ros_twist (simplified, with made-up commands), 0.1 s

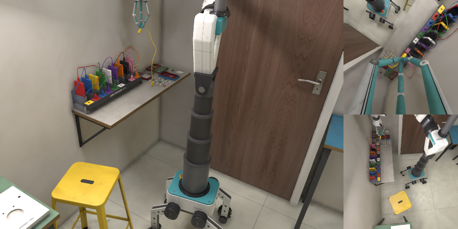R 494 -299 1264, 0 0 -100, 100 -8 0, 0, tips 0 -6 201, 2 3 201, -6 3 201. Base. Camera -279 1326 1737, 27 -81 -52, -94 -34 4

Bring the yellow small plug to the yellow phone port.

twist: {linear: {x: 0.010, y: 0.099, z: -0.054}, angular: {x: 0.00, y: 0.00, z: 0.00}}
gripper: {position: 0.000}
thumb: {thumb_x: 0.000, thumb_y: 0.000, thumb_z: 0.000}
index: {index_x: 0.000, index_y: 0.000, index_z: 0.000}
middle: {middle_x: 0.000, middle_y: 0.000, middle_z: 0.000}
cmd_vel: {linear: {x: 0.000, y: 0.000}, angular: {z: 0.00}}
